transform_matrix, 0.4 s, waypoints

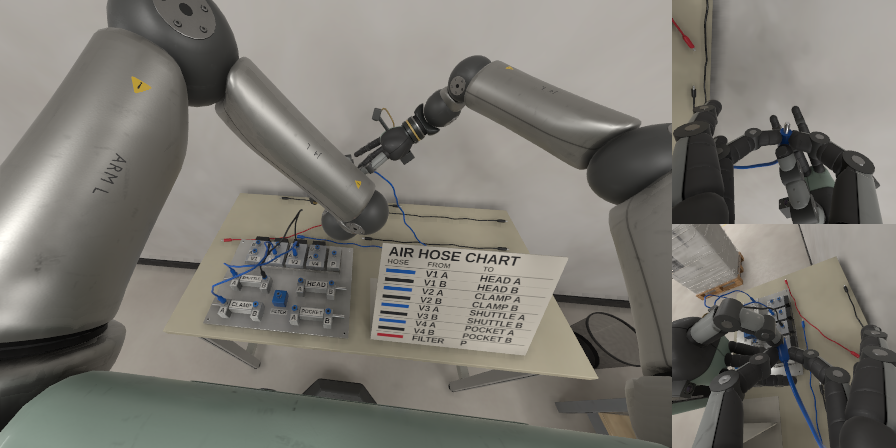R 643 -6 1186, -13 73 -67, 96 -6 -26, 7, tips 0 -14 144, 23 89 140, 0 11 146, -23 90 140. L 641 13 1177, 97 -5 -25, 25 25 94, 6, tips 0 14 129, 23 -77 146, 0 -9 132, -23 -76 145. Base. Head 6 49. Camera 134 7 1554, 65 7 -76, 10 -99 0
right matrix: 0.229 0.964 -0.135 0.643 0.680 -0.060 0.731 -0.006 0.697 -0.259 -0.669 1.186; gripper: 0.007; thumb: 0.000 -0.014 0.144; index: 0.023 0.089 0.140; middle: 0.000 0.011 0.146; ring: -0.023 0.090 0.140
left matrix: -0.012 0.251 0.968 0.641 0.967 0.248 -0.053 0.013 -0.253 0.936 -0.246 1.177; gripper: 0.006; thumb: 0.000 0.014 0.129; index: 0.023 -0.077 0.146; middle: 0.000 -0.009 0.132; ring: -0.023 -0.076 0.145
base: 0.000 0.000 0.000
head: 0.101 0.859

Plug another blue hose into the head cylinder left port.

right matrix: 0.226 0.965 -0.131 0.643 0.679 -0.060 0.732 -0.006 0.699 -0.254 -0.669 1.187; gripper: 0.000; thumb: 0.000 0.002 0.137; index: 0.023 0.086 0.142; middle: 0.000 -0.012 0.134; ring: -0.023 0.087 0.141
left matrix: -0.012 0.256 0.967 0.641 0.968 0.245 -0.053 0.013 -0.250 0.935 -0.251 1.177; gripper: 0.008; thumb: 0.000 0.015 0.129; middle: 0.000 -0.010 0.132
base: 0.000 -0.001 0.000
head: 0.102 0.856
